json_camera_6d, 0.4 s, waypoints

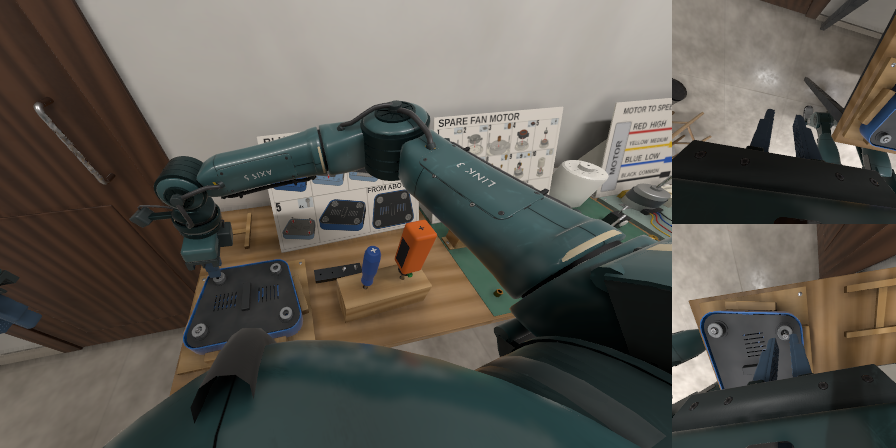R -252 89 466, -17 71 68, -28 -70 65, 17. L -502 152 349, -1 70 71, 98 -15 15, 27. Base. Head -19 46. Camera 501, 0 -70 -72
{"right": {"position": [-0.252, 0.089, 0.466], "rotation": [-0.944, 0.082, -0.320, -0.283, -0.701, 0.655], "gripper": 0.017}, "left": {"position": [-0.502, 0.152, 0.349], "rotation": [-0.211, -0.698, 0.684, 0.977, -0.147, 0.152], "gripper": 0.027}, "base": [0.000, 0.000, 0.000], "head": [-0.338, 0.799]}

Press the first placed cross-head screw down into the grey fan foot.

{"right": {"position": [-0.253, 0.094, 0.473], "rotation": [-0.954, 0.132, -0.270, -0.284, -0.693, 0.663], "gripper": 0.017}, "left": {"position": [-0.502, 0.153, 0.349], "rotation": [-0.211, -0.698, 0.684, 0.977, -0.147, 0.152], "gripper": 0.027}, "base": [0.000, 0.000, 0.000], "head": [-0.336, 0.798]}
